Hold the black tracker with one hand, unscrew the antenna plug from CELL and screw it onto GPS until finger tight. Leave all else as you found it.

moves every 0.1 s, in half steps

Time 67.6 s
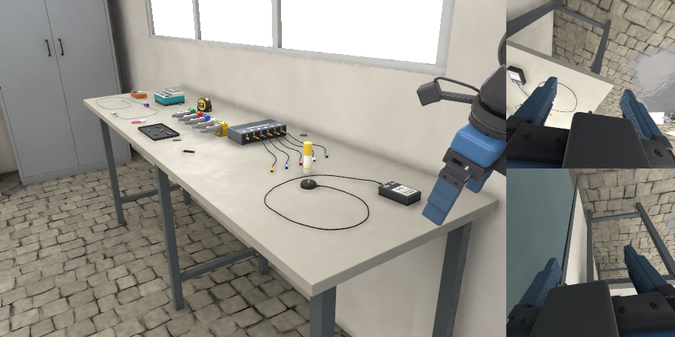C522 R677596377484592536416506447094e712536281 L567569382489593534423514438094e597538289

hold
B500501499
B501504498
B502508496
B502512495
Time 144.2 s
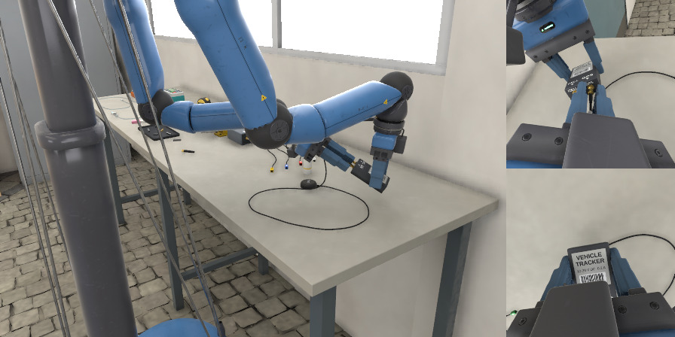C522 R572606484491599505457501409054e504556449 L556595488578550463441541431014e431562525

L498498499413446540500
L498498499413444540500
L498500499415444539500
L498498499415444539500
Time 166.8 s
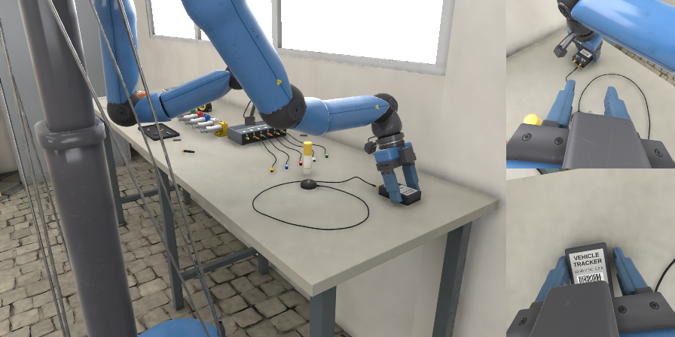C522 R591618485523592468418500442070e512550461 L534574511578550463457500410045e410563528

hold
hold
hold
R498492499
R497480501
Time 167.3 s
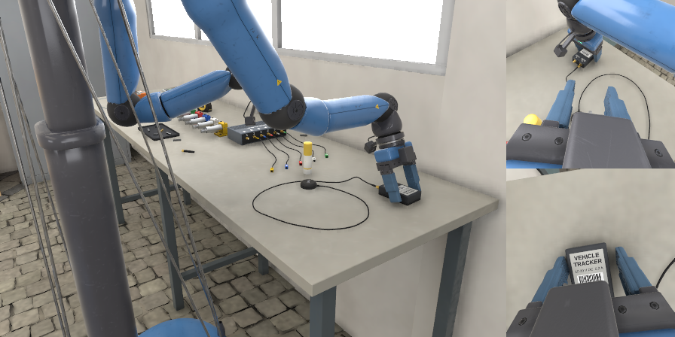C522 R591617485523592468418500442070e511550461 L534574511578550463457500410045e410563528

R495462504
R493442507
R490426510
R487416515
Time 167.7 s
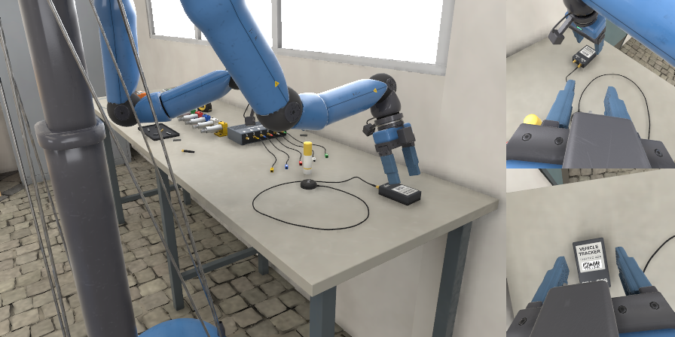C522 R590603487524592468418501442070e510551460 L534574511578550463457500410045e410563528

R486420517
R488436514
R493460507
R496484502
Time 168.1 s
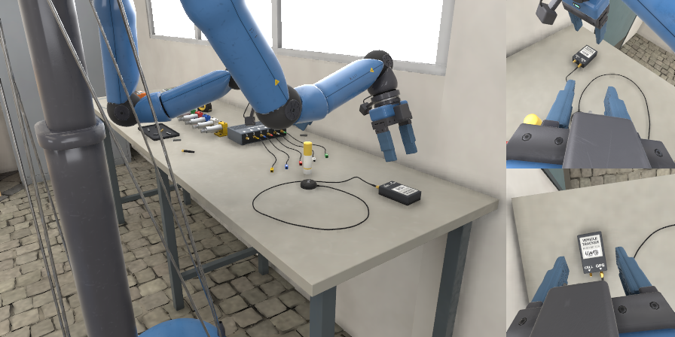C522 R588592490524592468418501442070e510550462 L534574511578550463457500410045e410563528

R498496499
hold
hold
hold
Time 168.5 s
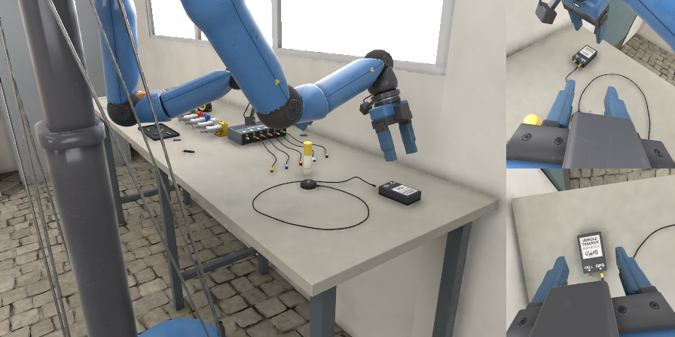C522 R588592490523592468418501442070e510550462 L534574511578550463457500410045e410563528

hold
hold
hold
hold
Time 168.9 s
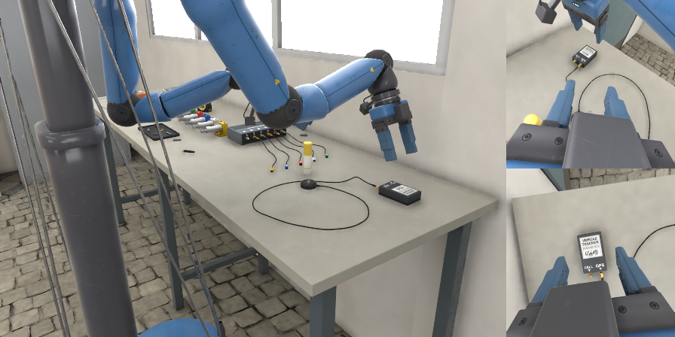C522 R588592490523592468418501442070e510550462 L534574511578550463457500410045e410563528

done
